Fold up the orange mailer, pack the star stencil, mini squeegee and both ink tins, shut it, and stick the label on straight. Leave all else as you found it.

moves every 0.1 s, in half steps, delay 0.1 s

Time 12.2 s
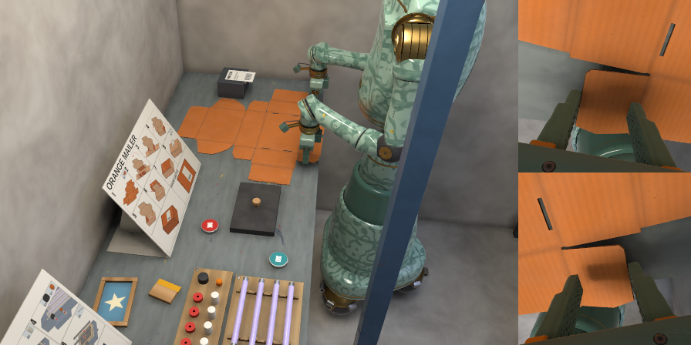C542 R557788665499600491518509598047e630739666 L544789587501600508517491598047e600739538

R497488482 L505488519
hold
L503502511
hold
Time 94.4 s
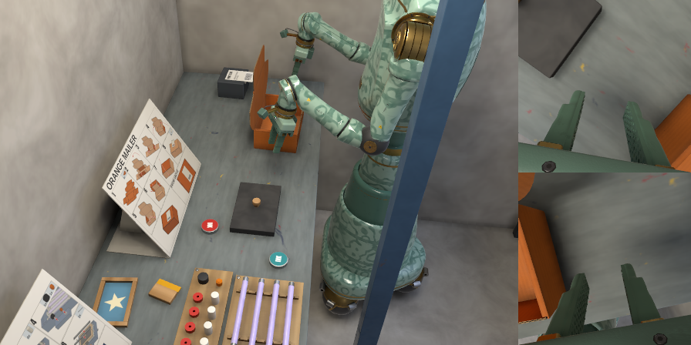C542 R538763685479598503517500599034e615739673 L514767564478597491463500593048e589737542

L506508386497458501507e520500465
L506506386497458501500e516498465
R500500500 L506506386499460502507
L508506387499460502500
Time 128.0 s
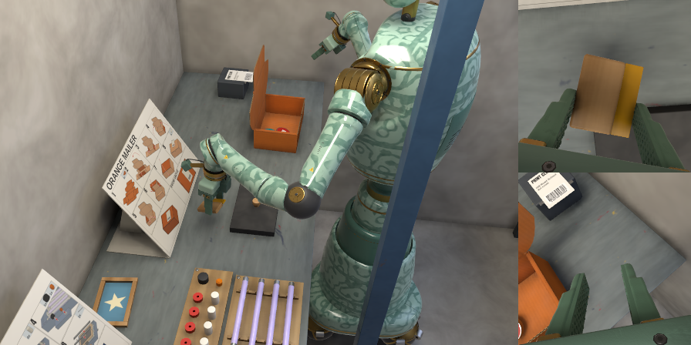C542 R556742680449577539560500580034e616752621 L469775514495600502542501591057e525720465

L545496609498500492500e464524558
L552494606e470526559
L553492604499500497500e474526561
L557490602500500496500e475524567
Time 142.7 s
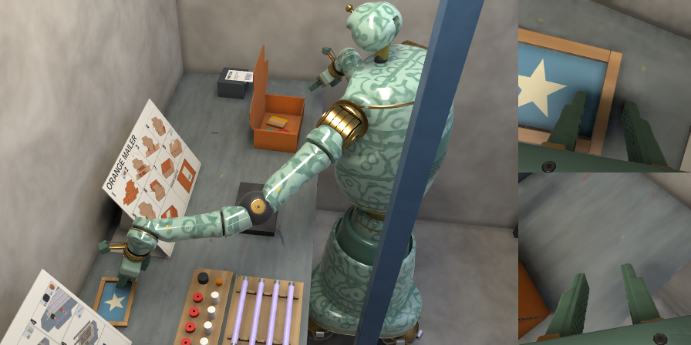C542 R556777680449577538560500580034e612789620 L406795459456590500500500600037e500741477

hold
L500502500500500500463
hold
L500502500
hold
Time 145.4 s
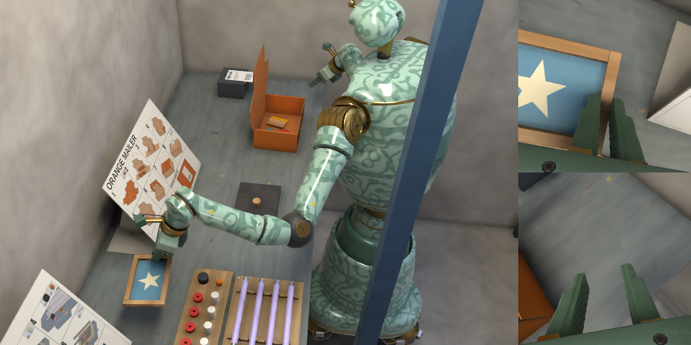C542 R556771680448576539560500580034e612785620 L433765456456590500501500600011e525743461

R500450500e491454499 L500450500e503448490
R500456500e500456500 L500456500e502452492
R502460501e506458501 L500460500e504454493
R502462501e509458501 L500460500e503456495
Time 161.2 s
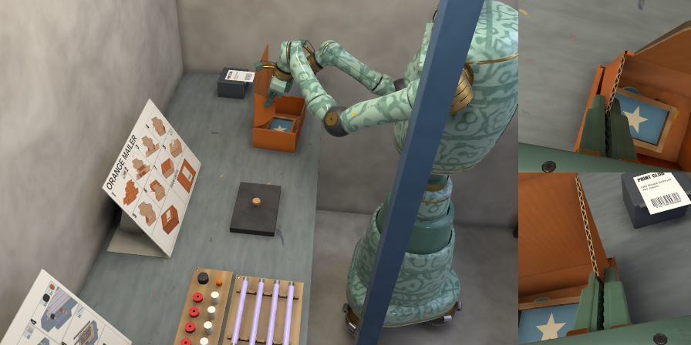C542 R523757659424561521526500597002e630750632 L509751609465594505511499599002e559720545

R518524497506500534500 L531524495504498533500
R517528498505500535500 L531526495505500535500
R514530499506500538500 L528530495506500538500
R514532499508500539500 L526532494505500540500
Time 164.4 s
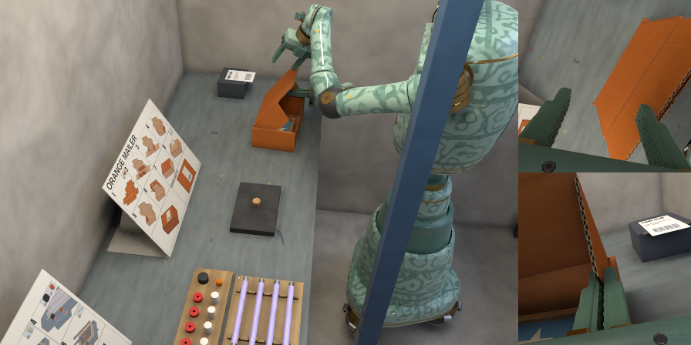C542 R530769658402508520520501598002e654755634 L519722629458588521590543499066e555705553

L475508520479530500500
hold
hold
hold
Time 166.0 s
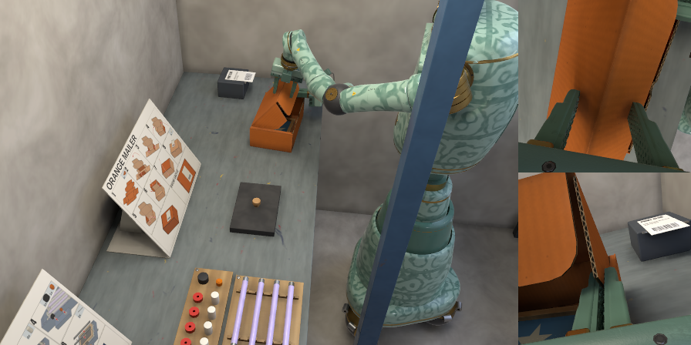C542 R530769658403508521521500598003e654755633 L522754630488598514597515480049e560710557

L479518500506500526500
L484516500505500524497
L488510500503500515500
R501498498497498501510
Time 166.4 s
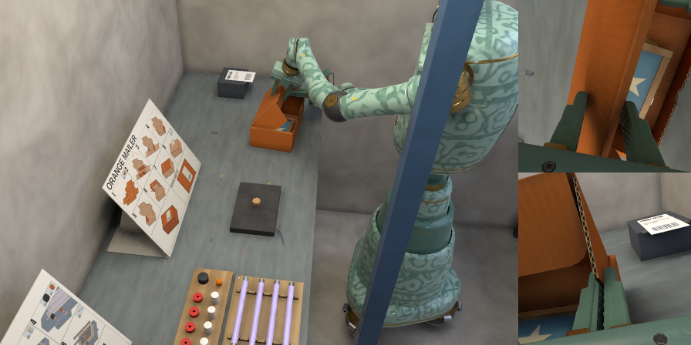C542 R530769658403509521521500598002e654755633 L519757630471594517593532480034e560713554

hold
hold
hold
hold
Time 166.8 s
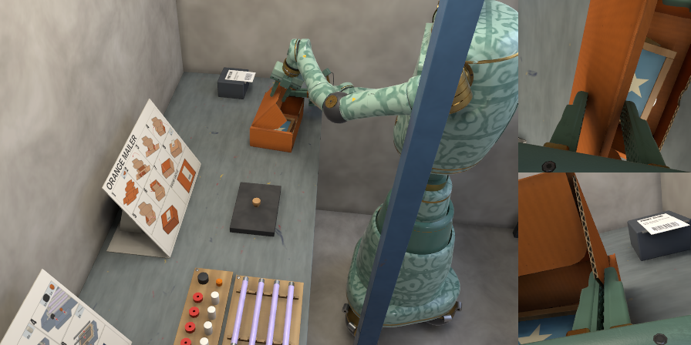C542 R529769658403509521521500598007e654755633 L518757630470594517592533480034e560714553

R503502499499498502500
R505500499
R537498491
R568494486 L499504497
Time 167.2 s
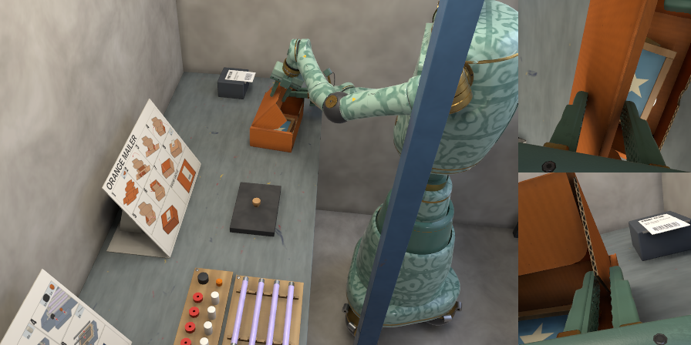C542 R531769658402508520520501598012e655755634 L518757630470594518592533480034e560714553

R564490489 L507514495502500508500
R542486494500500500505 L516522496502498517503
R523486513 L519528495503498518500
R511486534500500500504 L519532495503500518507
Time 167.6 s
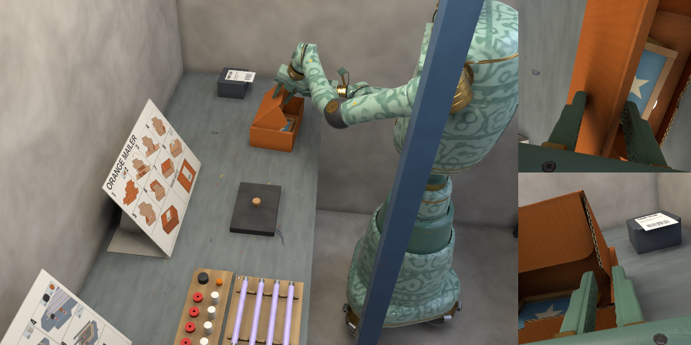C542 R543766656402509520520501598017e667754632 L521759630462591519589541481039e560717551

R503482548 L519536495503500515500
R499476555502500501505 L519538495503500511507
R498474556 L516536496501500503500
R494474554500500500504 L514532496500500493508
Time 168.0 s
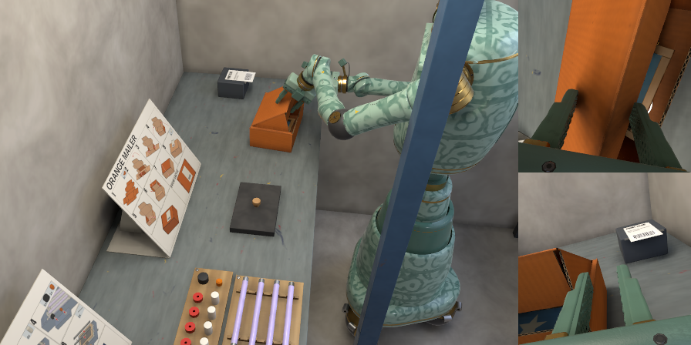C542 R544762667402508520520501598026e669753642 L525766628452585521584551482053e563724546

R495478545 L513524498496500484500
R495484532 L511514497495500476507
R497492517 L511508497494500474500
L512506495494500474514
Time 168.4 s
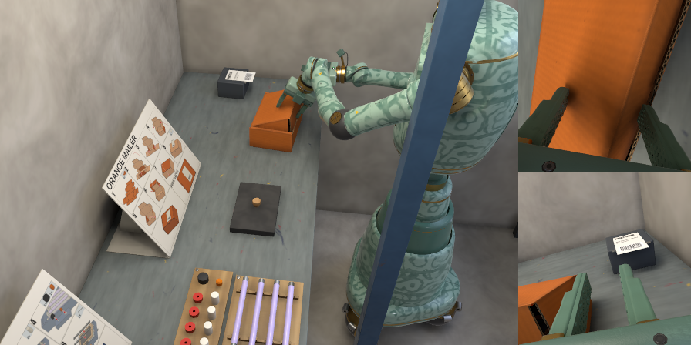C542 R543758676402508520520501598030e669751653 L528770628463591519590540481070e564725547

L516508496496500475500
L518508497497500477500
L518514497495500481500
L513518498496500484500
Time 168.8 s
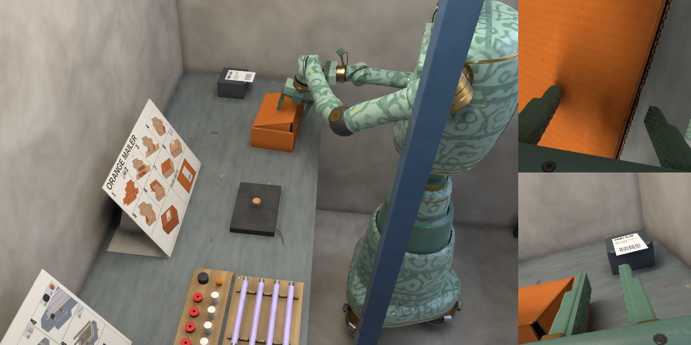C542 R543758676402508520520501598030e668751653 L532772627480597515595523480085e564723549

L507520500497500489500
L505522499500500493500
L504526500
L502530501
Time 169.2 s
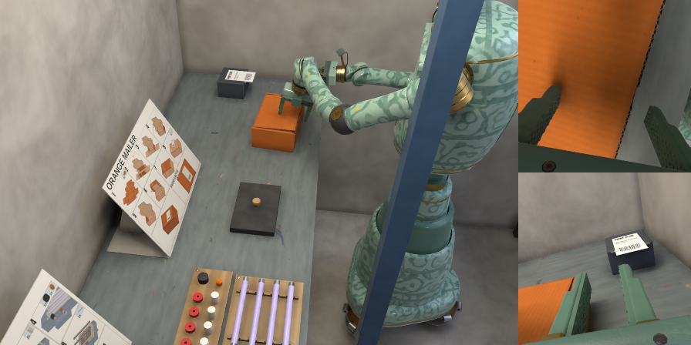C542 R543758676402508520520501598030e668751653 L533776627487598514596516479085e565723551

L500520500
hold
L501516498
hold
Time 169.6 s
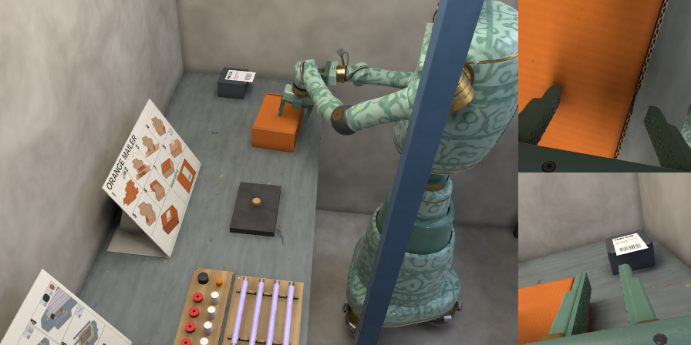C542 R543758676402508520520501598030e669751653 L533777627485598514596518480085e566723551

hold
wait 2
R496502502
hold
hold
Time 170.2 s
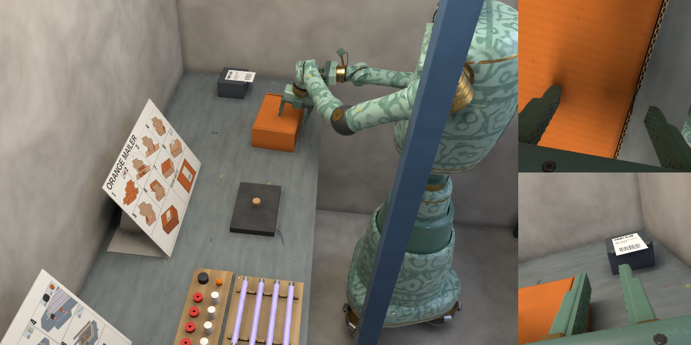C542 R543758676402508520520501598030e668751653 L533778627484598514596518480085e566724551

hold
L503482499
L503448499
L500422500
R501498498 L501424498
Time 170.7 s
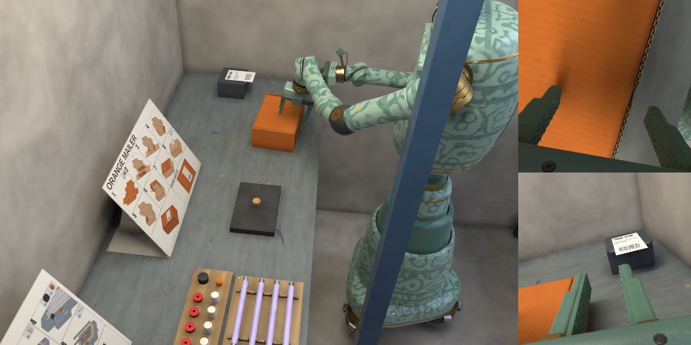C542 R543758676402509520520501598030e668751653 L533772627486598514596517479084e565723551

L500452500
hold
hold
hold
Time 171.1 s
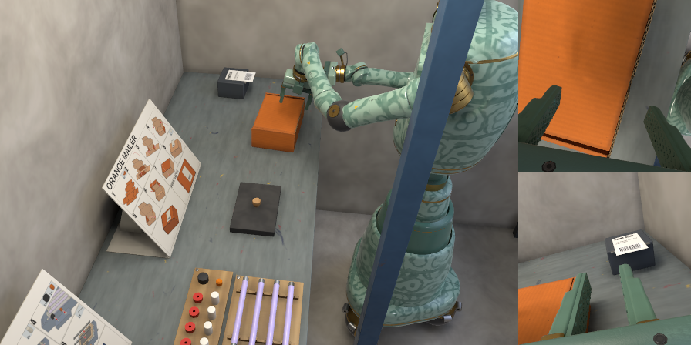C542 R543758676402508520520501598030e668751653 L533762627487598514597516479084e563720551

hold
hold
B501501500
B506504498
B512509494
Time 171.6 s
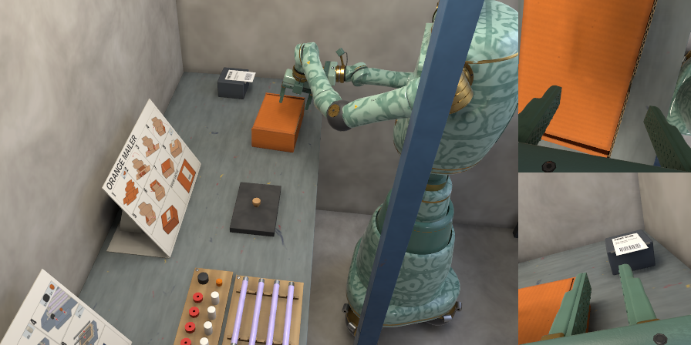C542 R543758676402508520520501598030e668751653 L533762627487598514597516479084e562720551

B517514491
L497500498 B522518490
B524519489
B525520488
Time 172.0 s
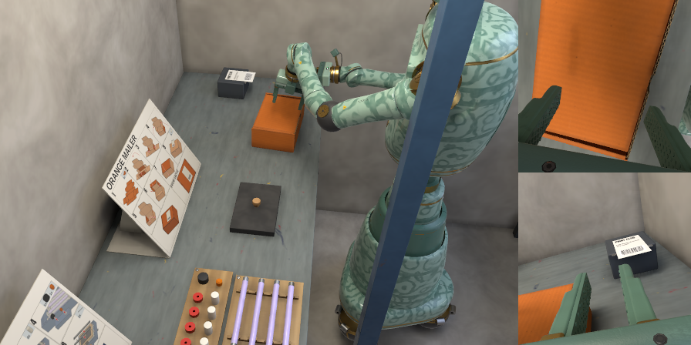C542 R537758675403508522523501597030e661751650 L526762626487598514596516477084e553720550

B524519488
B521517490
B517514492
B512509494
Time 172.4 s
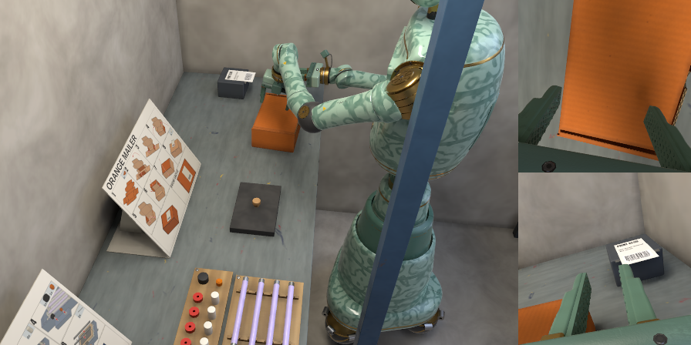C542 R527758674404509526526501597030e651751645 L515762626488598515595516474084e540720549

hold
hold
hold
hold
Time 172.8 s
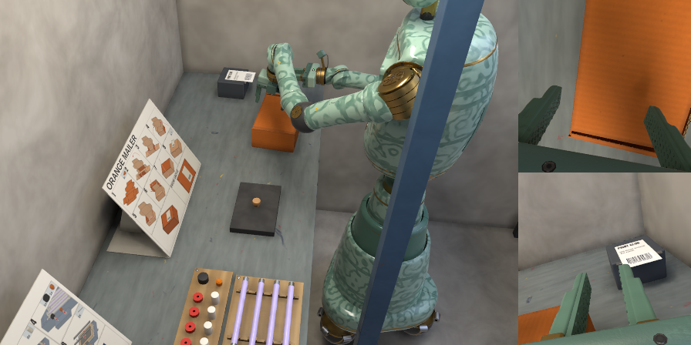C542 R525758675404508527527501596030e649751643 L512762626488598515595516473084e536720549

hold
hold
hold
R494496515467504504500
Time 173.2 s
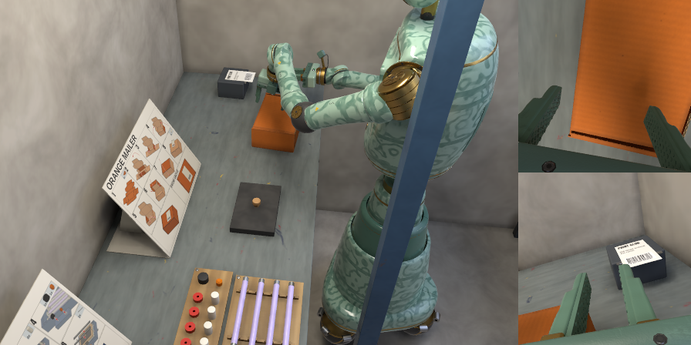C542 R525758674404508527527501596030e649751643 L512762626488598515595516473084e536720549

R485492530438508508500
R479492541429508507500
R474494545426508508500
R472504544426508508500
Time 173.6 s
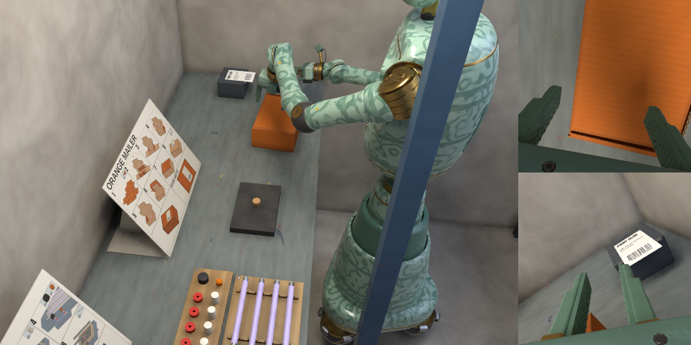C542 R522757680405514527530538588030e645751648 L512762626488598515595516473084e536720549

R470518540428510509500
R468528535428510509500
R468536528429508507500
R469538526429508507500
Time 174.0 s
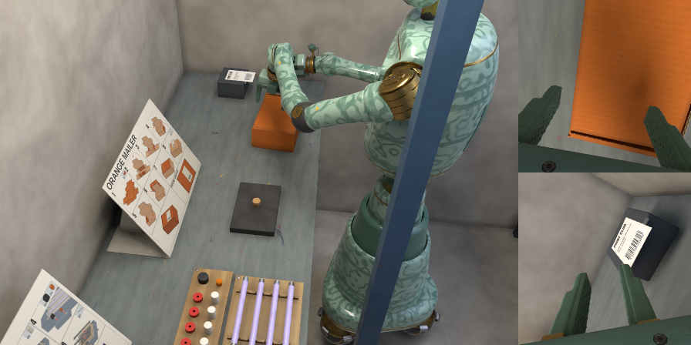C542 R515760689405521524530581550030e637749654 L512762626488598515595516473084e536720549

R471538522431508508500
R477532519446506506500
R485522514464504502500
R493510508483502502500
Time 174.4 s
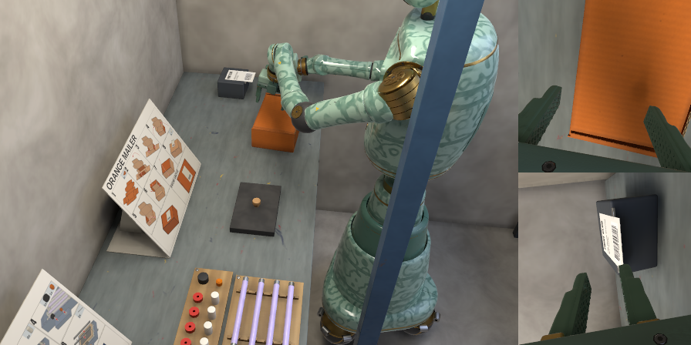C542 R509768695405525517526597503030e630745662 L512762626488598515595516473084e536720549

R499502502
hold
hold
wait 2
R501498498
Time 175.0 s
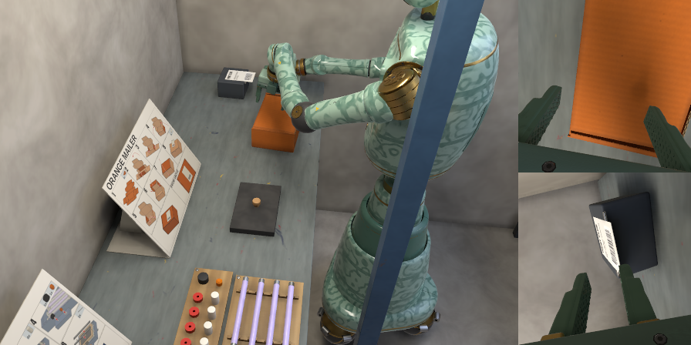C542 R508770696405526516525597496030e628743665 L512762626488598515595516473084e536720549

hold
hold
R501500498
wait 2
R481514505
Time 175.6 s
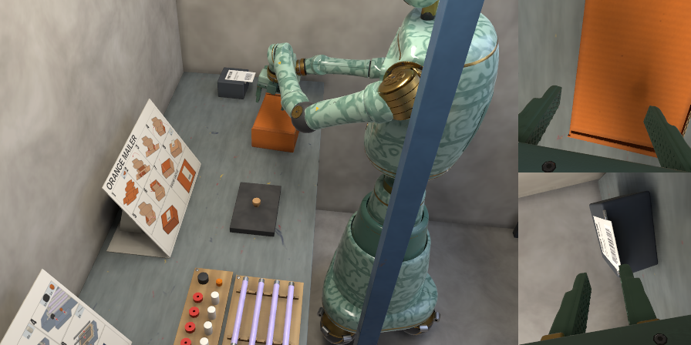C542 R508770695405526516525597496030e629744664 L512762626488598515595516473084e536720549

R460528509
R446530513498502499500
R445526515e422440547
R453514517501502498500e430446533
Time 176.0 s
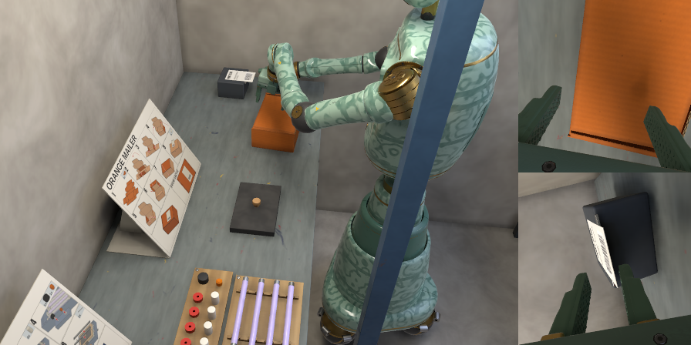C542 R500775697405526516525597495030e620737671 L512762626488598515595516473084e536720549

R466502515e446466513
R481500505
R495498501500500500500
R500500500
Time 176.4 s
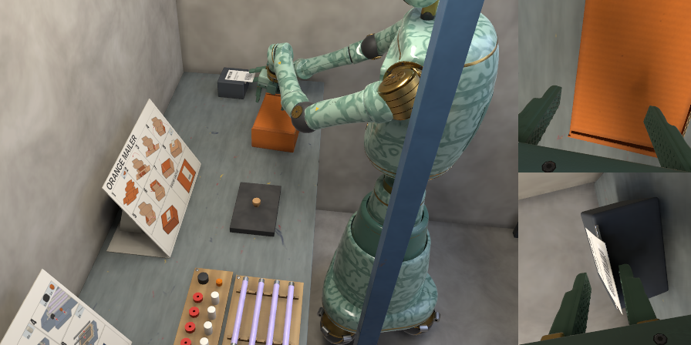C542 R493776699405526517525597495030e608729675 L512762626488598515595516473084e536720549

hold
hold
R500500500500500500470
hold
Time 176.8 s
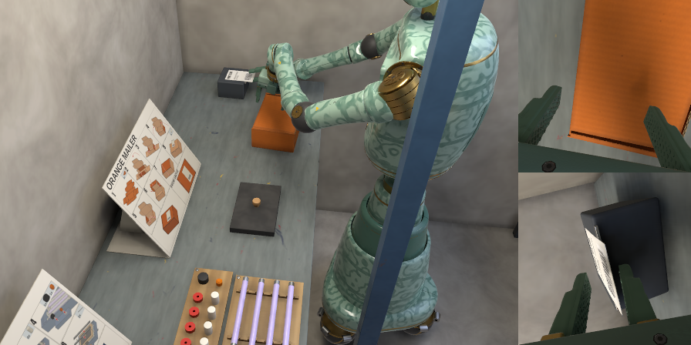C542 R493776699405526517525597495028e608729675 L512762626488598515595516473084e536720549

hold
hold
hold
hold
hold
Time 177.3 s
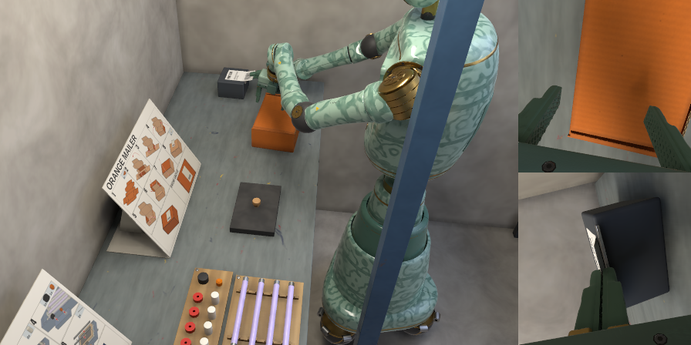C542 R492776699405525518525597496000e608729675 L512762626488598515595516473084e536720549

hold
R503484495 L503492488507500500473
R501466487 L505484475513498498500
R506456485 L507480467515498497500
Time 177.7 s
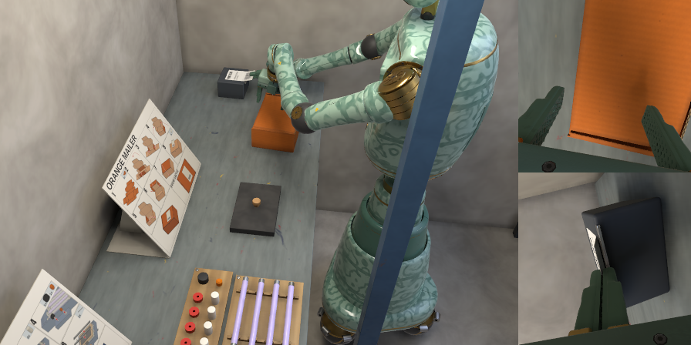C542 R492775699405526518525597495000e609730674 L512761625488598517595516473064e536721547

R510452494 L508478466515498497472
R509442496 L508474458521498496500
R510430487500500500500 L509468452525496496500
R519444451499500495500 L507478465516498496500
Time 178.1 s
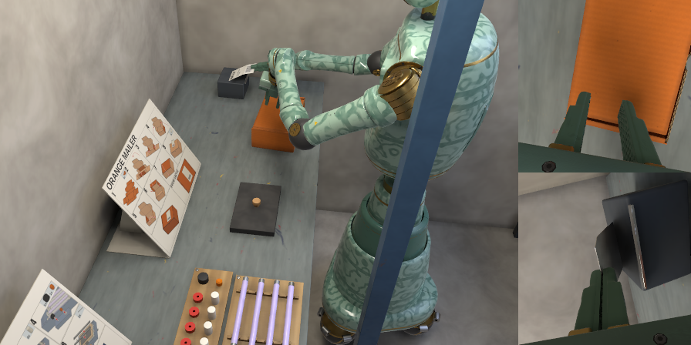C542 R494762697405526517526596495000e615742661 L514755616490594532596518478029e534728529

R526466418498500487500
R531482410497500485500
R533486406497500485500 L501500503500500500500
R537488404497500485500
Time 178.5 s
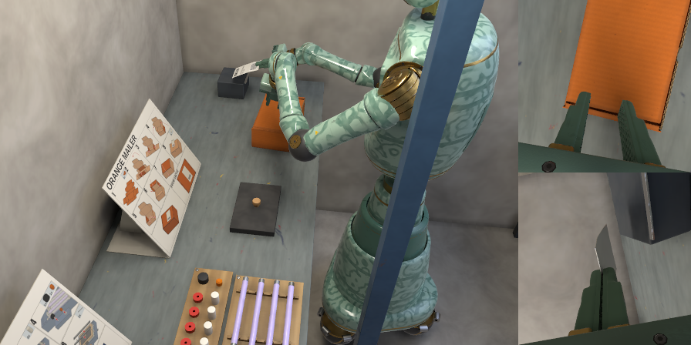C542 R500755682408534517534594494000e617749647 L514753613491593537596517479029e534728527

R542490404497500485500 L501500498
R546494404497498485500
R548498405497498485500
R550498406497498485500e531506439
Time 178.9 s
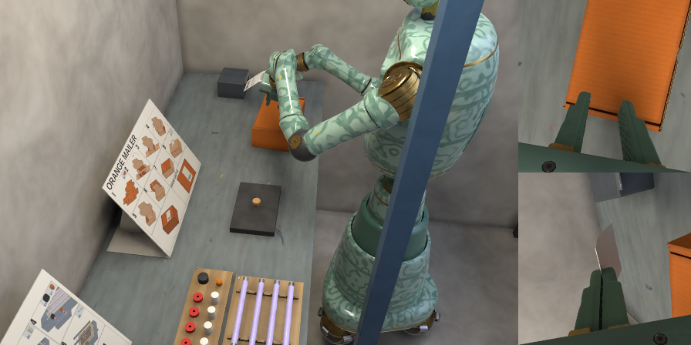C542 R509753662413546517545589492000e621753629 L514753613491593537596518480029e534728527

R548498405496498484500e538506471
R545500410496498484500e533504491
R541500422497498485500e525502496
R535500432496498486500e514500496
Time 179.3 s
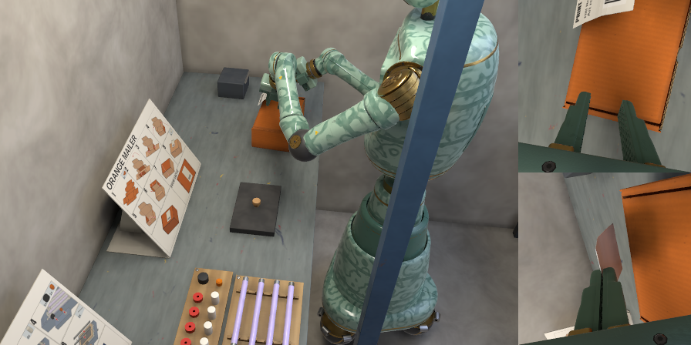C542 R521753643419556516555583490000e629754620 L514753613491593537596518479029e534728527

R527500446495498485500e503500495
R515502467e497500498
R502500485
hold
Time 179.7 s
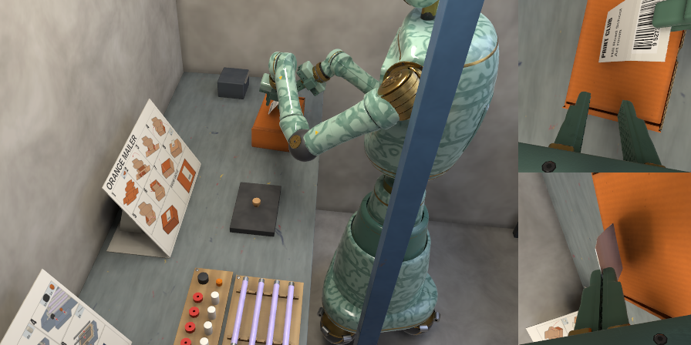C542 R527753633424564515563577488000e631754619 L514753613491593537596518480029e534728527

R498498496500498500500
R497502498 L499500502500500500494
R491518508500506500500 L499504513
R487534518500512500500 L498506527500500500494
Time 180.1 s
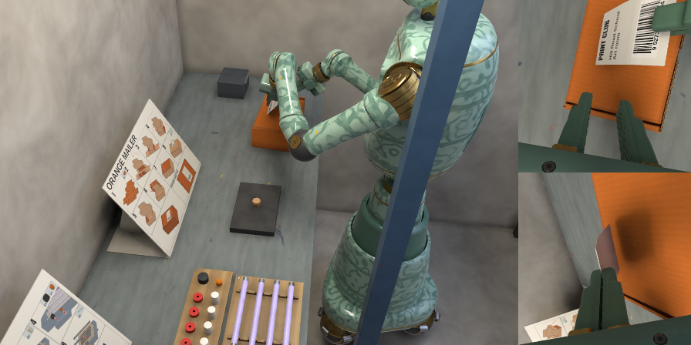C542 R526753632424564514563577488000e630754619 L514753613491593537596518480023e534728527

R501540510 L498508540
R519540499 L497510549500500500494
R523538497500500500500e537500512 L497510554
R516536496e530500513 L497512554502500501496
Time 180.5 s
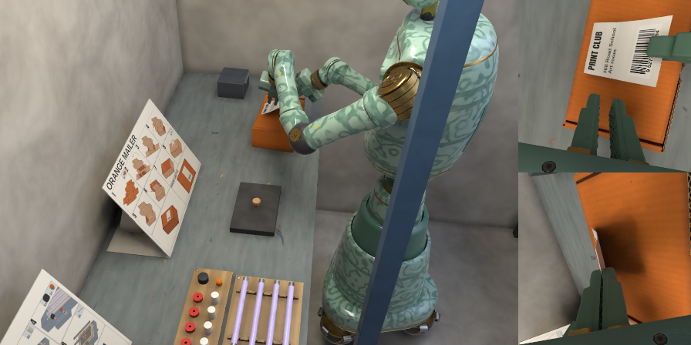C542 R527762634425564518562577485000e634755620 L514755621491593536596517479011e535727535

R511530497e523500509 L496512551
R508524498e515500506 L497516549500500500495
R505520499e511500504 L496524546
R503514499e505500503 L498532540
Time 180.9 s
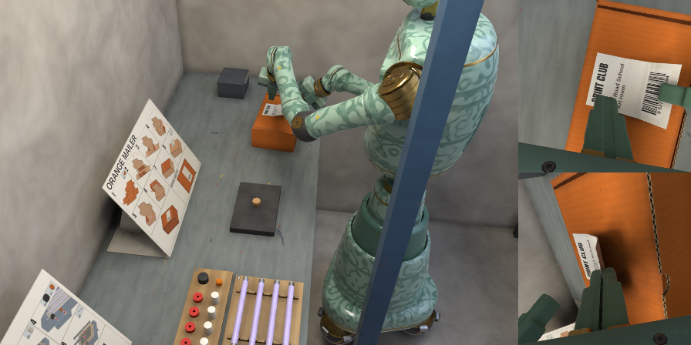C542 R529768634425564518562577485000e640755622 L513759633492593536596517479000e537724545

R500506500e503500502 L498542527
R500502500e500498500 L499548513502502501500
L500546504
L500542500
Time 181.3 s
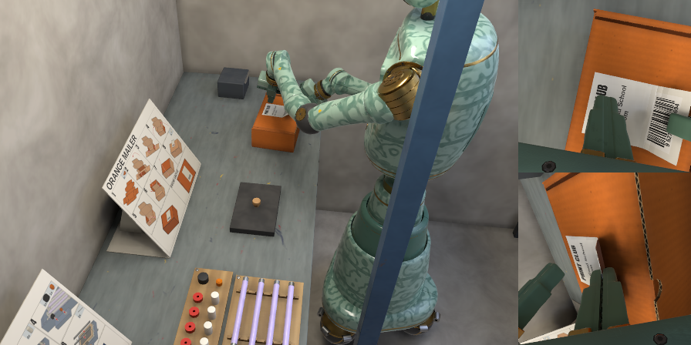C542 R529771634425564518562577485000e640754622 L513769639492593536596517478000e541723551

L500532500
R500498500500500500515 L500524500
R498496499
R501494498
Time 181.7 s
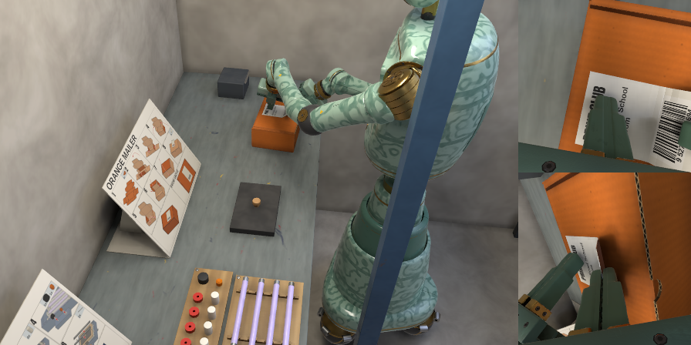C542 R529770634425564518562577485013e640754622 L513774640491592537596518478000e541724551

R516478496 L501512498
R537464500 L501510498
R543466538e531498522 L501494498498500496500
R535476583e526498559 L506476497496500491514
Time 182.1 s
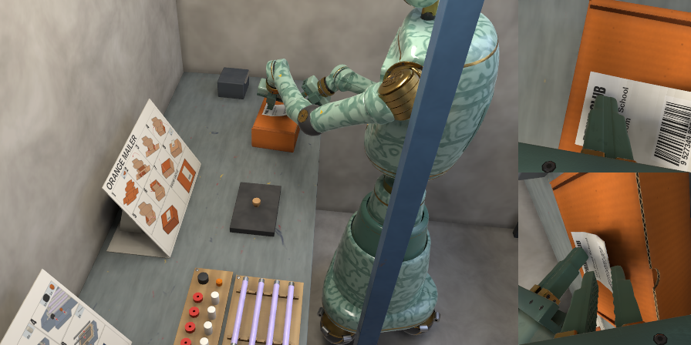C542 R535765634425564518562577485015e645754623 L513774639492593537596517478000e541723551

R524484606e516496576 L520466498497500489500
R513486609e509492581 L536470493497500489528
R503486608e499486582 L547484490498500487500
R496488606e493482579 L550502490498500487500
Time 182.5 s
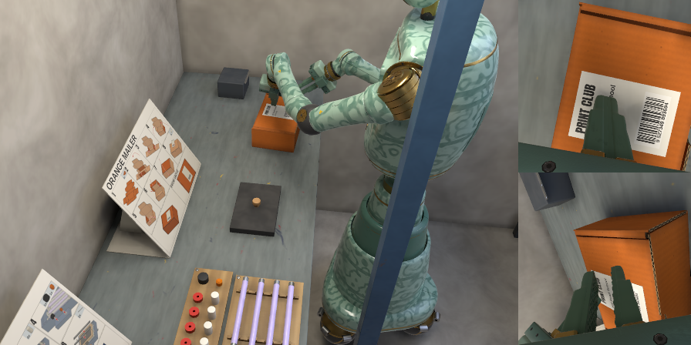C542 R540761657425564518562577485015e647752641 L518768638499594535597509478015e541724550

R496492588e495484564 L540524491497500489500
R497494561 L526538494497500489500
R498494531 L514536496
R499498509 L504526498
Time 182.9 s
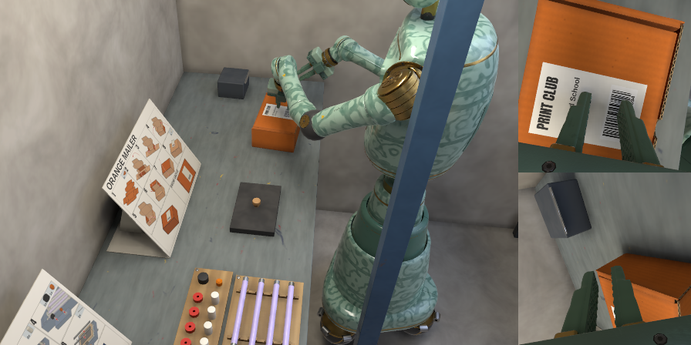C542 R539760673426564518563577485015e646750650 L526773637506594533598501478028e543727549

L501514498
hold
hold
hold
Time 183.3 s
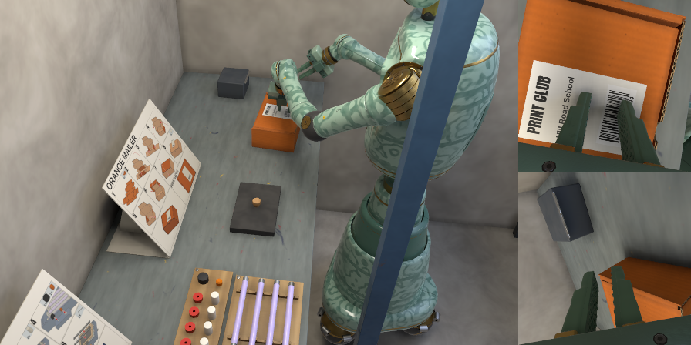C542 R539760674425564518562577485015e646749651 L526774637506594534598501478028e544728549

hold
hold
hold
R499502502
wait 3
L500494496
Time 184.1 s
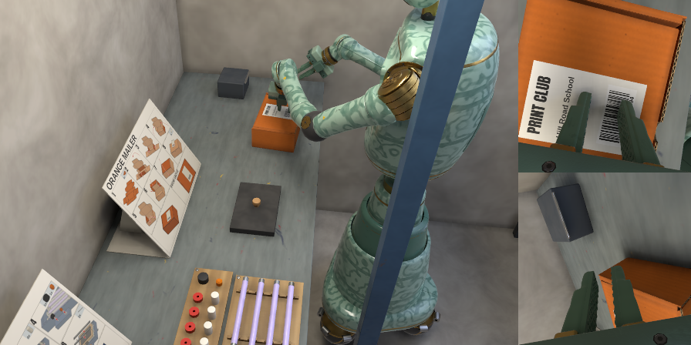C542 R539760674425564518562577485015e646749651 L526775637506594534598502478028e544728549

L499474490
L496446479
L496432467501500498517
L491434456
